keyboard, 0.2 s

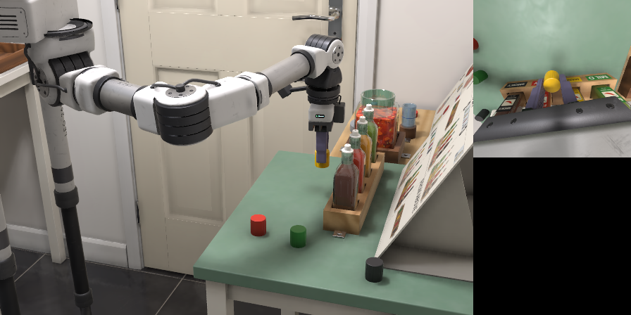R 165 613 1375, 1 100 0, 22 0 98, 29. Base. Camera 712, -1 41 91, 100 3 0

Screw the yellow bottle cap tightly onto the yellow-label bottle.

> d12 r44 w5 q6 x29
